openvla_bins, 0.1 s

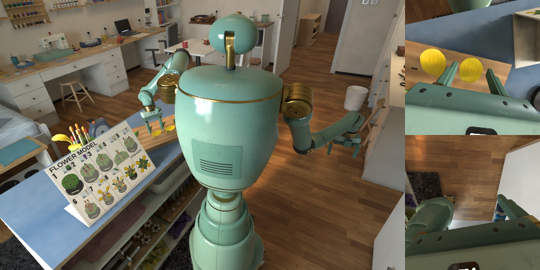R 731 99 1253, 6 82 57, 95 12 -28, 110. L -275 -33 1404, 18 90 39, -84 34 -42, 66. Base. Camera 876, -5 -82 -57

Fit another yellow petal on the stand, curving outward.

128 128 128 128 128 128 255 128 128 128 128 128 128 152 128 128 128
